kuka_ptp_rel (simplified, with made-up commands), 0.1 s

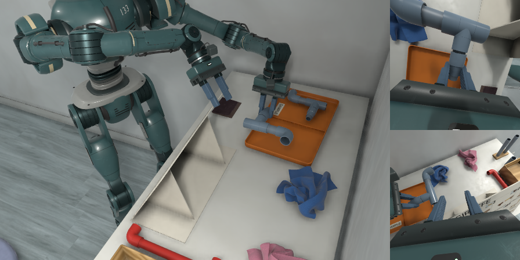R joints 107 -11 -105 84 -116 78 -91, 498 146 1082, 70 2 -72, 17 -97 14, 46. L joints 43 47 -30 85 70 -96 -47, 515 324 946, 9 -26 -96, -92 -39 2, 24. Torso joints 446. Base. Camera 1168 -391 1726, -63 41 -66, 59 80 -7

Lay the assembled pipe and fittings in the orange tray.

R: PTP_REL {A1 0.23, A2 0.42, A3 0.13, A4 0.67, A5 0.09, A6 0.17, A7 0.15}
L: PTP_REL {A1 -2.77, A2 1.49, A3 0.74, A4 -0.55, A5 0.06, A6 1.81, A7 0.19}
L: GRIP(0.2)
